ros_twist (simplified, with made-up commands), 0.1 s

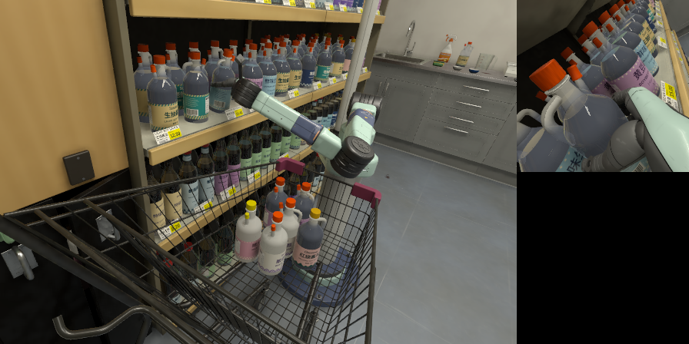R -5 -570 1032, -63 -75 -20, -77 64 0, 77, tips 16 2 125, 21 93 126, 5 94 126, -12 94 122, -28 93 108. Camera 1114 -529 1311, -85 10 -51, 6 99 9

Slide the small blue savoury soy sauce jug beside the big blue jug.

twist: {linear: {x: 0.005, y: 0.006, z: -0.009}, angular: {x: 0.00, y: 0.00, z: 0.00}}
gripper: {position: 0.062}
thumb: {thumb_x: 0.000, thumb_y: 0.000, thumb_z: 0.000}
index: {index_x: 0.000, index_y: 0.000, index_z: 0.000}
middle: {middle_x: -0.005, middle_y: -0.010, middle_z: -0.006}
ring: {ring_x: 0.000, ring_y: 0.000, ring_z: 0.000}
little: {little_x: 0.000, little_y: 0.000, little_z: 0.000}
